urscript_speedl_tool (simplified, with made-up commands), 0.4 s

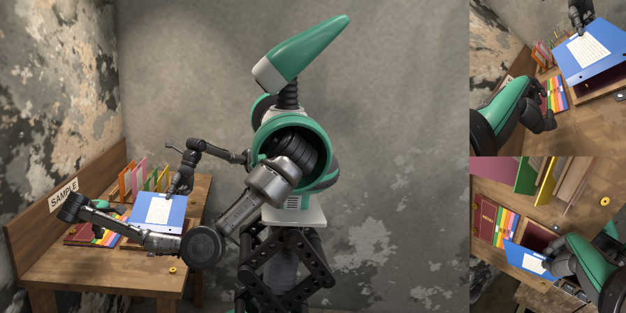R -205 527 957, -31 36 -88, -6 92 40, 0, tips 15 41 124, 25 52 125, 5 53 125, -10 43 56, -22 42 51. L -366 550 788, -3 96 26, 11 26 -96, 17, tips 17 -25 106, 17 -70 108, 6 -43 75, -10 -40 66, -21 -39 60. Base. Camera 1500, 2 35 94, 100 -6 0

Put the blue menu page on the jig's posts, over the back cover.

right: speedl(in_tool([-0.019, 0.032, 0.016, 0.07, 0.05, 0.15]), a=5)
right: rq_move(254)
right: set_thumb([0.000, 0.000, 0.000])
right: set_index([0.000, 0.000, 0.000])
right: set_middle([0.000, 0.000, 0.000])
right: set_ring([0.000, 0.000, 0.000])
right: set_little([0.000, 0.000, 0.000])
left: speedl(in_tool([0.000, 0.000, 0.000, 0.00, 0.00, 0.00]), a=5)
left: rq_move(209)
left: set_thumb([0.000, 0.000, 0.000])
left: set_index([0.000, 0.000, 0.000])
left: set_middle([0.000, 0.000, 0.000])
left: set_ring([0.000, 0.000, 0.000])
left: set_little([0.000, 0.000, 0.000])
set_base([0.000, 0.000, 0.000])
